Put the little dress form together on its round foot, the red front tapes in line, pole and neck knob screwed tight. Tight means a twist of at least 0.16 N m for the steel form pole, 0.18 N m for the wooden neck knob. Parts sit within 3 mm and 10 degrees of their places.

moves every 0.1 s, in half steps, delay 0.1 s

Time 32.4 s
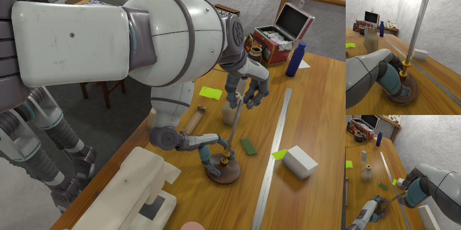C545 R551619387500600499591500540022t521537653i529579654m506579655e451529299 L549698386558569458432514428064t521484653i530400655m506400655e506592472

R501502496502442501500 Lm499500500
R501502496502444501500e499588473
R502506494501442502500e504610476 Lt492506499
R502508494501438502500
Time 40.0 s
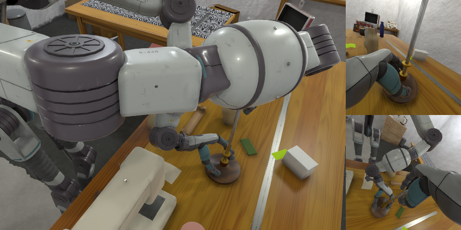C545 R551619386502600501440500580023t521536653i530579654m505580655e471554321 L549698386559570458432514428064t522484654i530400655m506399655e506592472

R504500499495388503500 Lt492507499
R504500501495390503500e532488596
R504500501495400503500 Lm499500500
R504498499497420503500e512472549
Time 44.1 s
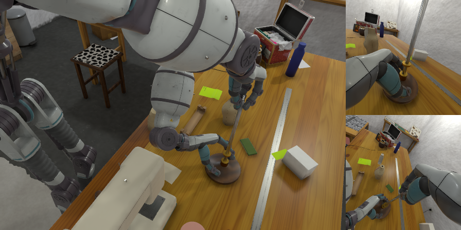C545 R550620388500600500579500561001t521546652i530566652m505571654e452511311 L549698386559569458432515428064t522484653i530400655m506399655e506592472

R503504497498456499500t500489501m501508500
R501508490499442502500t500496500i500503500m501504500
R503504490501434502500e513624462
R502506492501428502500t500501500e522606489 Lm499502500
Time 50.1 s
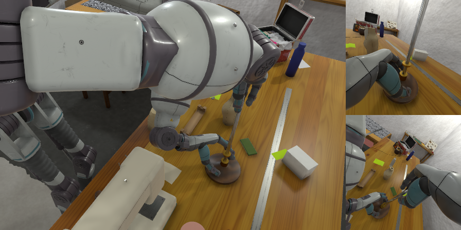C545 R551620386501600500547500588023t521536653i529580655m506579654e454538300 L549698386559569458432514428064t522484653i530400655m506399654e506592473

R502504499499408502500e549580540
R503508497501400504500 Lm500504500
R505506497499394504500e569546589
R504504499499392504500
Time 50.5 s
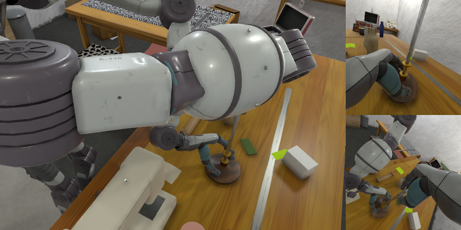C545 R551620386501600500482500598022t521537653i530579655m506579654e465552311 L549698386559569458432514428064t522484653i530400655m506400654e506592473

R504502501497390503500e569516620
R504502501497390503500e563502627
R506500502497390503500e553486624 Lt491506499
R506502502495390503500
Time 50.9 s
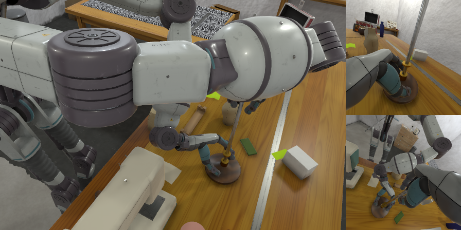C545 R552620385501600502418500557022t521537653i530579655m506579654e477554334 L549698386559569458432514428064t522484653i530400655m506400654e506592472

R506502502496390501500e530484595
R506500502496402501500 Lm499503500
R504498501496422501500e510470548
R502504501496450501500
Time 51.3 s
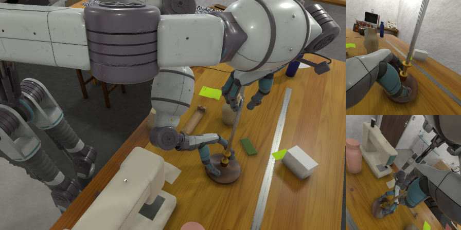C545 R553620386501600502401501487022t521537653i530579655m506579654e481550347 L549698386559569458432514428064t522485653i530400655m506400654e506592472

R502500499496476501500
Lt492505500m499502500
hold
hold
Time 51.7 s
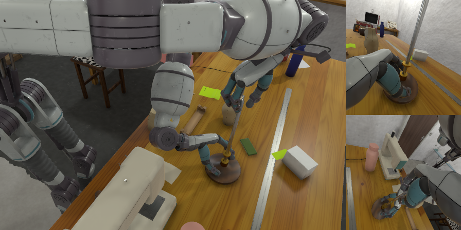C545 R553620385500600500404500472022t521537653i530579655m506579654e482549349 L549698386559569458432514428064t522484653i530400655m506400655e506592472

R504502499500502500500t500503500i500497500m500497500
Rt500505500i500495500m500496500
R502502501500504500500t500505500i500495500m500496500
R502502501500504500500t500505500i500495500m500496500 Lt492506499
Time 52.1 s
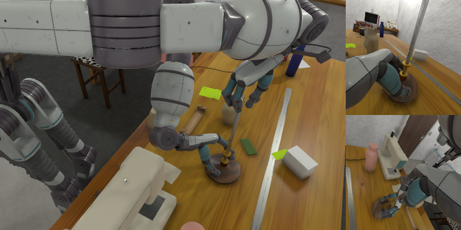C545 R553620386500600500404500473014t521541653i530575655m506576654e482549349 L549698386559569458432514428064t522484654i530400655m506400655e506592472

R502502499500506500500t500504500i500495500m500496500
R502502499500512500500t500504500i500495500m500496500
R502502499500528500500t500504500i500495500m500495500e500502494
R501504498500548500500t500505500i500495500m500495500
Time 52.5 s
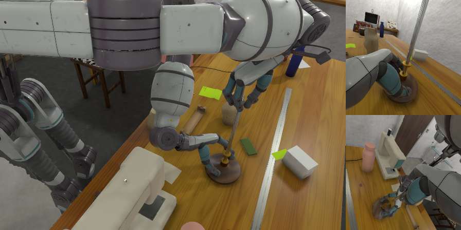C545 R553620386501600500401500484004t522546653i530569655m506571654e482549349 L549698386559569458432514428064t522484653i530400655m506400655e506592472

R499504496502574501500t500505500i500495500m501500500e492512462
R499504496502594501500t500504499i500497499m500499499 Lm499502499
R499502496502604501500t501512496i500493497m500496498e473508416
R499504498502608501500t502518492i500489494m500491496
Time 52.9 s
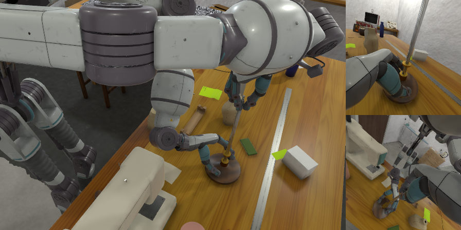C545 R552620386500600499410501544000t521548653i530565654m505571655e478551337 L549698386559569458432514428064t522484653i530400655m506399654e506592472

R500502500502608499500t503519492i499489495e451490385 Lm499502500
R499500502504608499500t502518493i499490496m501491497e441480384
R499498504505608497500m501492497
R501498504505608497500e429464396
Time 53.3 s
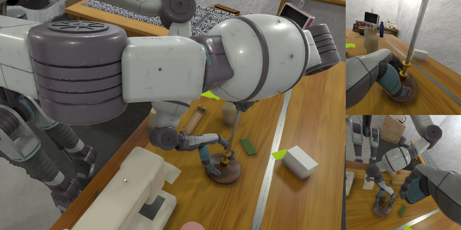C545 R551620386500600497468502595000t521551652i530559652m505570655e467548315 L549698386559569458432514428064t522484653i530400655m505399654e506592472

R500500506505604497500
R502498507505600497500e440432440
R504498507505590497500 Lm500503500
R507498506505582497500e465396499
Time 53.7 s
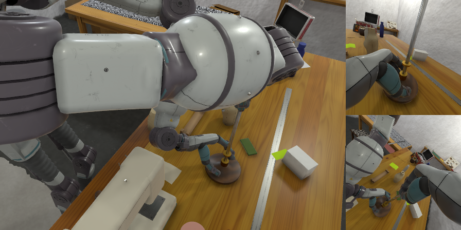C545 R551620386499600498538502592000t519551652i530558652m505570655e456534303 L549698386559569458432514428064t522484653i530400655m505399654e506592472

R504500507503576497500
R505498505501566498500e489376557
R507498504501554498500e495396565
R508498502501532498500e498438545 Lm499504500
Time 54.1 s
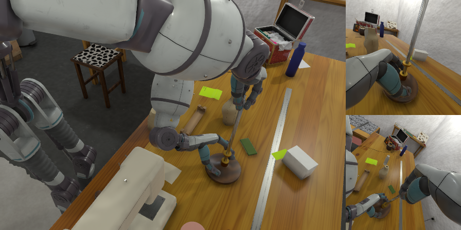C545 R551620387500600500577500563000t518550652i530558652m505570655e453510312 L549698386559569458432514428064t523484653i530400655m506399654e506592472

Re500472523
hold
R506498500500500500500 Lt491506500
hold
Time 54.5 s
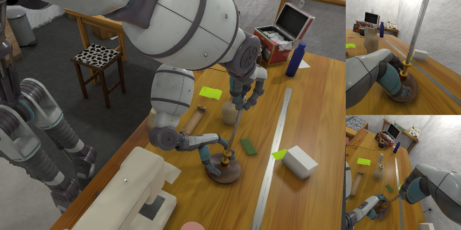C545 R551620387500600500581500559000t519550652i530557652m505570655e453507315 L549698386559569459432515428064t523484653i530400655m506400655e506592472

R508498502m501492496 Lt490507500
R508498502500498500500t504511496i500501500m501496498e500510492 Lt490507499
R508498500t504497499i500512502m501504499e500520484
R508498500500496500500t503488501i500516503m501509500e500524479
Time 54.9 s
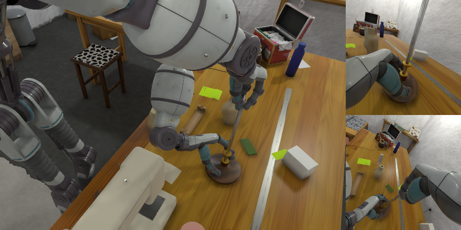C545 R551620387500600500580500559000t519550652i530558652m505570655e453507315 L549698386559569458432514428064t523484653i530400655m506400655e506592472

R506500500500492500500t502486501i500516502m500509499e499534473
R507504498498474499500t500489501i500517502m500506500e500576448
R504504495498456501500t500495500i500508501m500502500
R501508490499440502500t500499500
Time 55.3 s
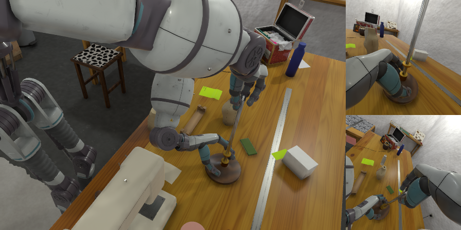C545 R551620388500600499569501573024t522535653i530580655m506580654e453522305 L549698386559569458432515428064t522485653i530400655m506401655e506592472

R503506490501432502500t500501500i500499500e514622464 Lm499502499
R502506492501426502500e523604492
R502502499501416502500t500501500e538588521 Lm499502500
R502504499501406502500
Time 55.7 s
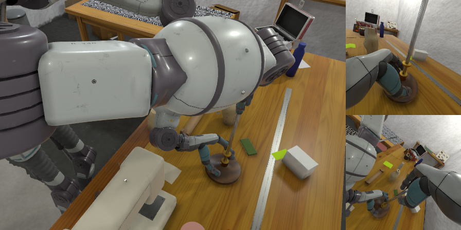C545 R551620386501600499522500598023t522536653i530580655m506580654e457544301 L549698386559569458432514428064t522484653i530400655m506399654e506592472

R502504499499398502500e565558574
R505506497499394504500
R506502500499390504500e573524613
R504506501497390503500
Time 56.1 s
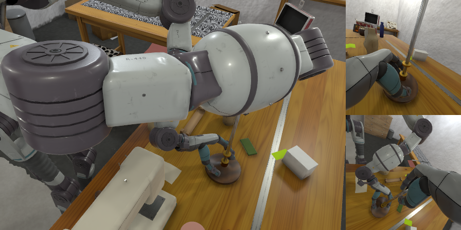C545 R551620385501600501458500591023t522536653i530579655m506580654e466553312 L549698386559569459432515428064t522484653i530400655m506399654e506592472

R504502501495390503500e559498626
R504500501495390503500e549486623
R506498502495390503500
R504504501495390503500e528484588 Lt491505500
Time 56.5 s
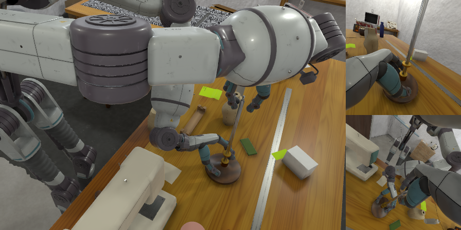C545 R552620385502600502406501534023t522536653i530579655m506580654e478554335 L549698386559569458432515428064t522485653i530400655m506400654e506592472

R506502502495406503500
R506498502496430501500e507468541
R502502501498460501500 Lt491506499
R502500499498484501500
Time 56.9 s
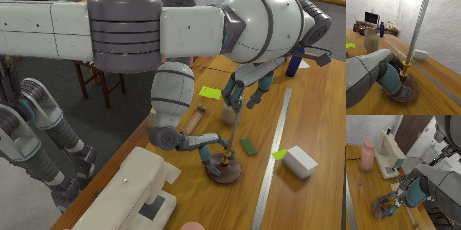C545 R553620386500600501404501473023t522536653i530579655m506580654e482549349 L549698386559569458432514428064t522484654i530400655m506400655e506592472

hold
hold
hold
R502502501
Rt500502500i500497500m500497500
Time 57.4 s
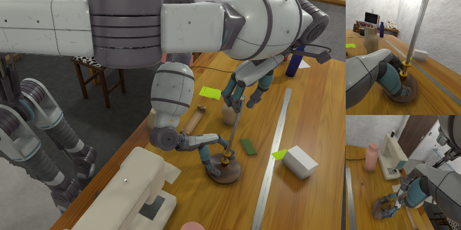C545 R553620386500600500404500472023t522536653i530579655m506580654e482549350 L549698386559569458432514428064t522484653i530400655m506400654e506592472

Rt500505500i500495500m500495500
R502502499500502500500i500495500m500495500
R502502499500504500500t500504500i500494500m500495500
R502502499500506500500t500504500i500494500m500495500
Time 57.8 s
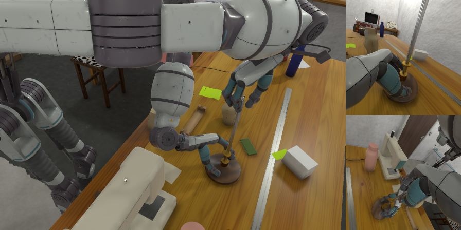C545 R553620386500600500404500473014t522541653i530575655m506575654e482549349 L549698386559569458432514428064t522484653i530400655m506400654e506592472

R502502499500508500500t499504500i500494500m500495500
R501502498500516500500t499504500i500494500m500495500
R501502498500532500500t500504500i500494500m500500499
R501502498500554500500t501500500i500498500m500499500e496508478
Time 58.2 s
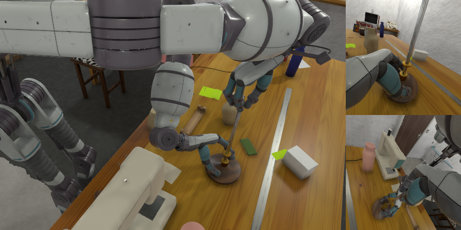C545 R552620386500600500402500482003t521545653i530567655m506570655e482550348 L549698386559569458432514428064t522484653i530400655m506400654e506592472

R501504498502580501500t501506498i500496498m500497499
R501504498502598501500t501514495i500492496m500493498e477510432
R499504496502606501500t502520492i499488494m500492496
R498502499502608499500t502518493e457494393
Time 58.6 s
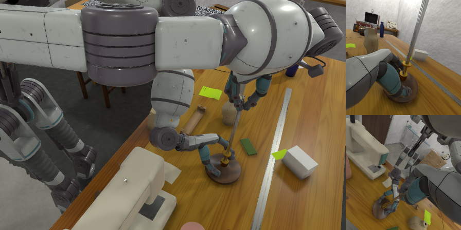C545 R552620386500600499405501532000t522547653i530564654m506569655e480552340 L549698386559569458432514428064t522484653i530400655m506400654e506592472

R498502501504608499500t502517494i499492497
R499500502504608499500m501492497e439478384
R501500504504608499500 Lt492506499m500502500
R501500504505608497500e430460400
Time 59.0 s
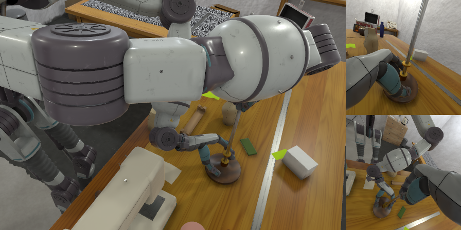C545 R551620386499600498464502593000t521550652i529559652m505570655e467547313 L549698386559569458432515428064t522484653i530400655m506399655e506592472

R503500505505604497500i500493497e432444421
R505498505503596497500t502517494
R505498505503588497500e457412476
R504500507503580497500m501491496e471390509
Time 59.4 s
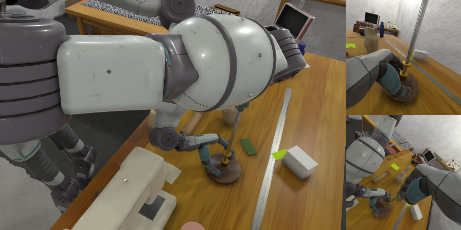C545 R551620387499600498536502593000t521550652i529558652m505569655e455532303 L549698386559569458432515428064t522484653i530400655m506399655e506592472

R505500505503572497500 Lm499503499
R507498504501564498500e490382559
R508498502501548498500e496406561
R506498502501524498500e501448542
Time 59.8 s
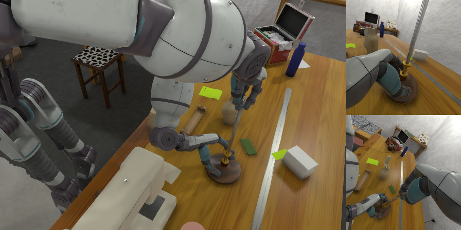C545 R551620387499600500576501564000t521549652i529557652m505569655e453510313 L549698386559569458432514428064t522484653i530400655m506399654e506592472

Rt504519493 Lt491507500m499503500
hold
Lm499503500
hold
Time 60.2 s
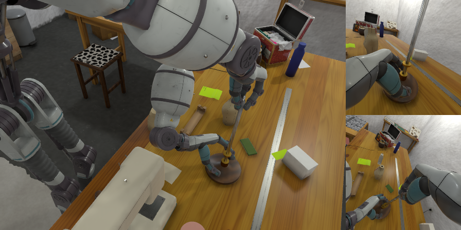C545 R551620387500600500580500559000t521549652i529557652m505569655e453507315 L549698386559569458432514428064t522484653i530400655m506399654e506592472

Rt502511496i500496499m501495498
Rt500502500i500499500m500499500e500510492
R508498500500498500500t500499500i500501500m500501500 Lm499503500
R506500500500496500500i500502500e501524482
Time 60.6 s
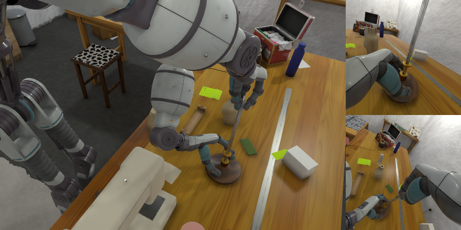C545 R551620387500600500580500560000t521547653i530556652m505569656e453509313 L549698386559569458432514428064t522484653i530400655m506400654e506592472

R506502500500488500500t500501499i500503500m500501499e499546465
R507504498500470500500t500501499i500503501m500502500 Lt491506499
R506504493499450502500t500499499i500506501m500505500
R505504491499438502500t501495499i500516502m500507500e508630446
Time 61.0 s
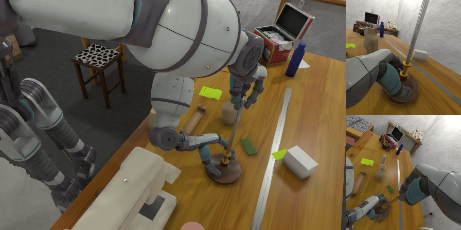C545 R551620388500600500571500571001t520544653i529559652m505571655e453524303 L549698386559569458432515428064t522485653i530400655m506400654e506592472

R505504491500432500500t501491500i500519502m500507500e516614473
R505504495500426500500i500523502e525600499 Lt490506499
R503504497501414502500t500497500i500513501e541588526
R503506497501404504500t500501500i500502501m501501499
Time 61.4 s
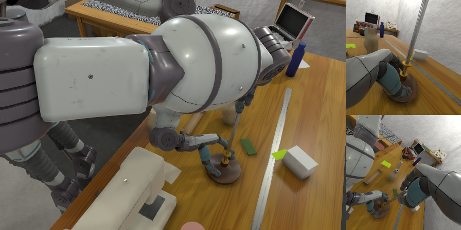C545 R551620387501600499535500594022t521536653i530578654m505579655e455541300 L549698386559569459432515428064t522484653i530400655m506400654e506592472

R503506497499396504500i500496500e566558578
R503506497499390504500i500495500e572538601
R504502499499388504500
R504504501499390504500e566516622
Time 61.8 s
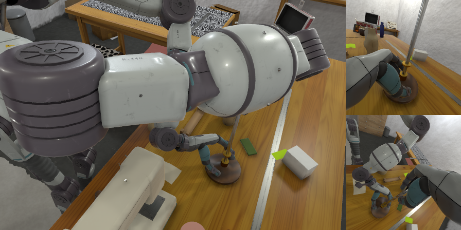C545 R551620386502600500464500593022t521537653i530580654m506580654e467553314 L549698386559569459432515428064t522485653i530400655m506400654e506592472

R504502499497390503500e557496624 Lm499502500
R504502499497388503500e546486620
R504502501497388503500
R504500501495392503500e523484581
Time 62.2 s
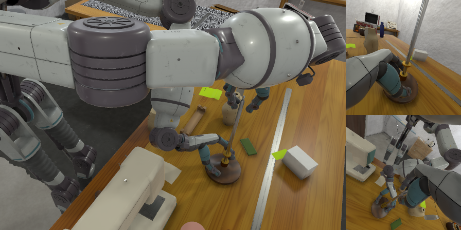C545 R552620386501600502405501530022t521537653i530579654m506580654e480553341 L549698386559569459432515428064t522485653i530400655m506400654e506592472

R504500501495412503500e513478558
R504498501498436501500e506474537 Lt490505499
R502502501498464501500
hold
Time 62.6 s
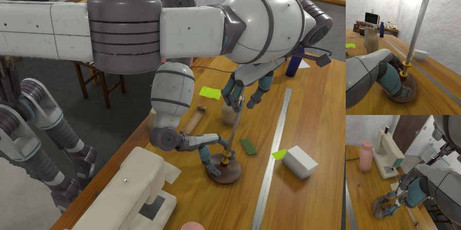C545 R553620386501600501403501475022t521537653i530579654m506580654e482549349 L549698386559569459432515428064t522485653i530400655m506400654e506592472

R501504498
Lt490505499
Lm499502500
Lt490504499
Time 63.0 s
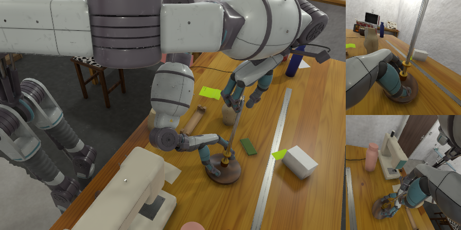C545 R553620386500600500404500472022t521537653i530579654m506580654e482549349 L549698386559569459432515428064t522485653i530400655m506400654e506592472

Rt500502500i500498500m500497500
Rt500504500i500496500m500496500
R502502499500502500500m500496500
R502502499500504500500t500504500i500496500m500496500 Lt490504500
R502502499502506501500t500503500i500496500m500496500
R502502499502508501500t500503500i500496500m500496500
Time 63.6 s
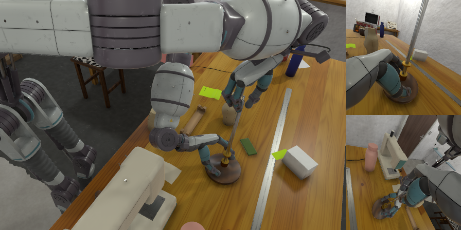C545 R553620386500600500403500474012t522542653i530574654m506574654e482549349 L549698386559569459432515428064t522484653i530400655m506399654e506592472

R502502499500518500500t500503500i500496500m500496500
R501502498500536500500t500504500i500496500m500496500e499504487
R501504498500560500500i500495500m500499500
R499504496500586500500t500501500i500495500m500501500e488514451 Lm500502501
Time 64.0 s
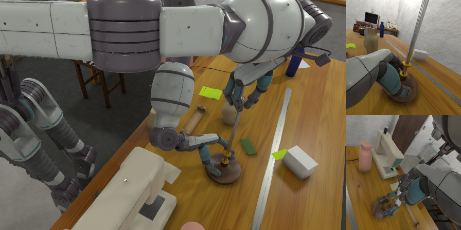C545 R552620386501600500400501493004t522545653i530569655m506570655e481551346 L549698386559569458432514428064t522484654i530400655m506399654e506592472

R499504498502602501500t500503499i500498499m500498499 Lt490505499
R499502498504608501500t501511496i500495497m500495498e468504406
R499504498504608501500t502518494i500490495m500492497
R500500500502608499500t502519493i500490496e445486383
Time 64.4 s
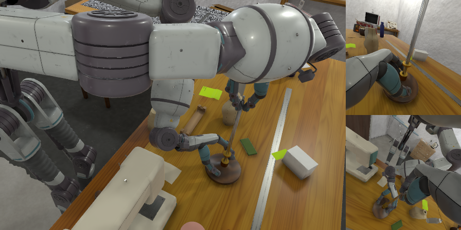C545 R552620385500600498421501561000t522548652i530565653m506570654e475552329 L549698386559569459432515428064t522484653i530400655m506400655e506592472

R499500502502608499500t501516494m501492497e437478383 Lm499502500
R499500504505608497500t501516494m501492497e431468390
R500498506505606497500i499495498e431458404
R502498507505602497500e435442426
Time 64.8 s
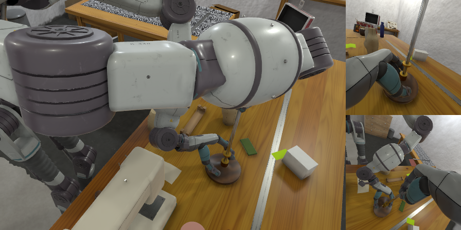C545 R551621386499600497478502597000t522551652i530559651m506570655e466547312 L549698386559569459432515428064t522484653i530400655m506399655e506592472

R502498507505594497500 Lt490506499
R505498505504586495500e458408480 Lm499502499
R506498508503578497500e472382517
R507498506502570499500e483376545
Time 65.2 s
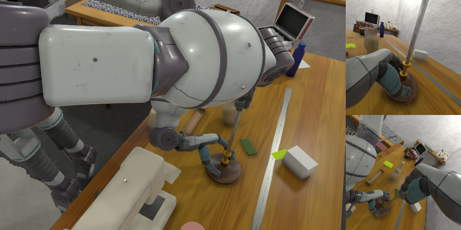C545 R551621387499600499552501586000t522551652i530559651m506570655e454525304 L549698386559569458432514428064t522483653i530400655m506399655e506592472

R507498506501562498500e493384564 Lt490507499m499503499
R505498504501544498500e497404565
R504498501501520498500
R506498500
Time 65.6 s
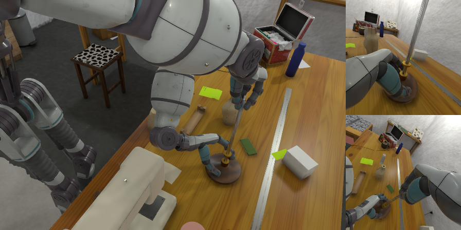C545 R551621387499600500579501561000t522551652i530559651m506570655e453509314 L549698386559569458432514428064t522484653i530400655m506399654e506592472

hold
hold
Rt501514495i500498499m500493497e499504496
Rt500503498i500507501m500500498e499514487 Lm500503500
